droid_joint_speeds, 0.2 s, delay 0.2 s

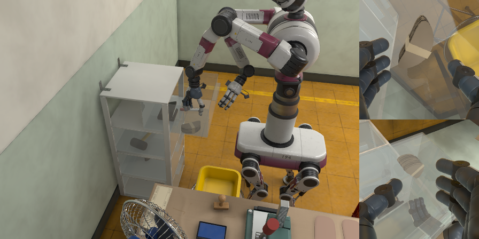R joints 103 -10 28 127 -9 66 -83, 367 72 802, 47 61 -64, -24 78 58, 42, tips 0 -30 145, 23 29 147, 0 29 147, -23 29 147. L joints 120 -15 6 92 -13 -28 -6, 516 143 796, -5 14 -99, -83 55 12, 73, tips 0 46 145, 23 -44 147, 0 -44 147, -23 -44 147. Torso joints 211. Camera 256 1546 1882, 19 -75 -63, -97 -23 -2

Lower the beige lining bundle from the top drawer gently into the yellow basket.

[0.01, 0.00, 0.00, 0.01, 0.01, 0.00, 0.00, 0.67, 0.000, 0.000, 0.000, 0.000, 0.000, 0.000, 0.000, 0.000, 0.000, 0.000, 0.000, 0.000, -0.25, 0.02, -0.02, -0.13, -0.46, 0.12, 0.22, 0.42, 0.000, 0.000, 0.000, 0.000, 0.000, 0.000, 0.000, 0.000, 0.000, 0.000, 0.000, 0.000, -0.001]
